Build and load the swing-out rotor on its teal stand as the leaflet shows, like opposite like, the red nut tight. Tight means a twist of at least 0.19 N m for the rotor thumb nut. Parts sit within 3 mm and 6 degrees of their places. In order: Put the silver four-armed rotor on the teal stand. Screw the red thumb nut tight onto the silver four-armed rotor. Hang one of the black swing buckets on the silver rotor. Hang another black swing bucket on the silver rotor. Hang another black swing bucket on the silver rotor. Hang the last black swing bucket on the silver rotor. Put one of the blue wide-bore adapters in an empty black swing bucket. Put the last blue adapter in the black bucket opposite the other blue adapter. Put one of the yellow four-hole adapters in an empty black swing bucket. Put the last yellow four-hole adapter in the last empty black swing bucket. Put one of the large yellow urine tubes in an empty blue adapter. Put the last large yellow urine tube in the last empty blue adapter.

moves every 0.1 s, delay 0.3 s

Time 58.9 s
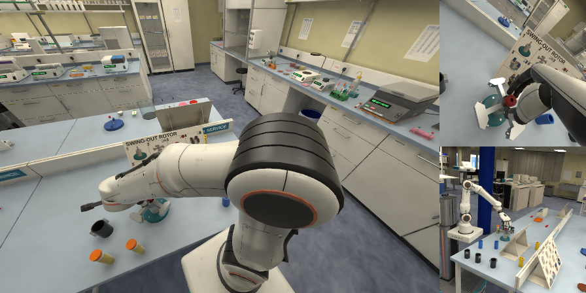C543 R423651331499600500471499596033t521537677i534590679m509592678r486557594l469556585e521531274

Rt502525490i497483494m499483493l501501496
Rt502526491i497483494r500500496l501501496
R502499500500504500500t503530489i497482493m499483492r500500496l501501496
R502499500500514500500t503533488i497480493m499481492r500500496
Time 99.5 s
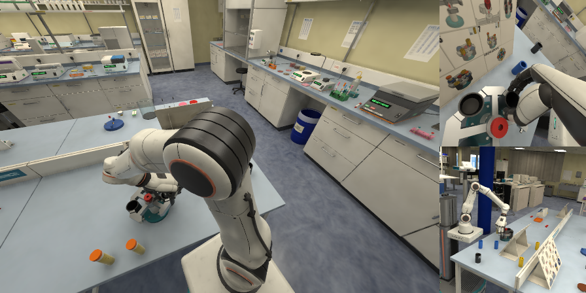C543 R441660338486599490583517554048t522533676i534602678m509602678r486561579l469559572e502534284

R530483520500486500500i499501500r500499505l500498505
R534492523500484500500t500497500r500496507l501497508
R534499522500483500500r500498508l501498507
R532501521500483500500r500500505l500500504
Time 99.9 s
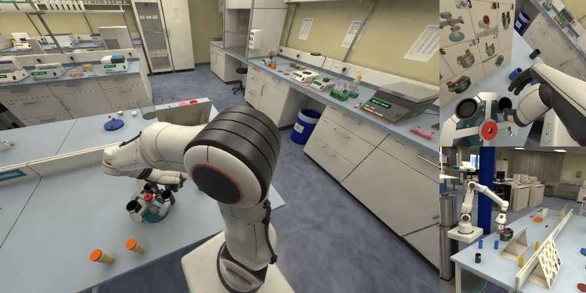C543 R446649341486599490578517560054t522530676i535605678m509606678r486560580l469559573e511532280

R530502519501483500500r500500506l501500502
R529502518501483500500t500500501r500500503l501500503
R528501517501483500500r500500503l501500502
R527501516501483500500r500500502l500500502
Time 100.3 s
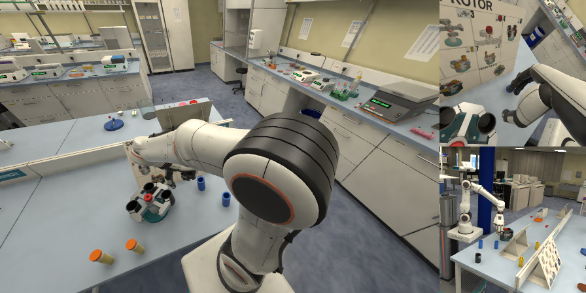C543 R460648351489598485560519578057t522528676i534605678m509606678r486558589l469556581e522531274

R526501515502483500500
R525501514501483500500
R525501513501483500500
R525501513501483500500
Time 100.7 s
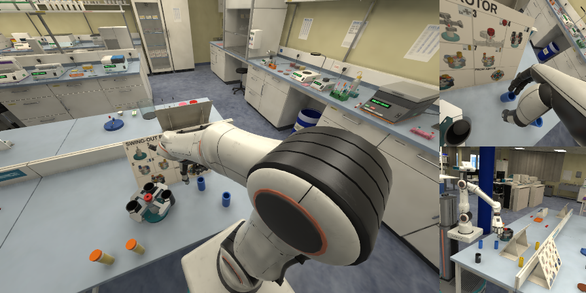C543 R472648358493598482537520591057t522528677i534605678m509606678r486558593l470556584e528531268

R525500513501483500500
R525500513501484500500
R525500513501483500500
R525501512501483500500
